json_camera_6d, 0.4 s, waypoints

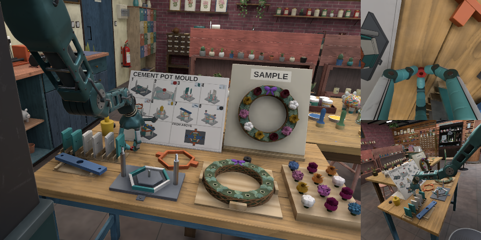R -198 110 1075, -4 93 36, -39 32 -86, 18, tips 0 -16 152, 15 9 152, -15 9 152. Base. Camera 520, 4 -93 -37
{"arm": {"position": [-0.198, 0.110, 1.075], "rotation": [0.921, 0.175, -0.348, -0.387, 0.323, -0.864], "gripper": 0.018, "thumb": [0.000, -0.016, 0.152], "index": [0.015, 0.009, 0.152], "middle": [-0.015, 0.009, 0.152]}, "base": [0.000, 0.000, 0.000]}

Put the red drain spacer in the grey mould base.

{"arm": {"position": [-0.196, 0.071, 1.060], "rotation": [0.921, 0.175, -0.348, -0.387, 0.323, -0.864], "gripper": 0.003, "thumb": [0.000, -0.008, 0.149], "index": [0.005, 0.003, 0.147], "middle": [-0.005, 0.002, 0.147]}, "base": [0.000, 0.000, 0.000]}
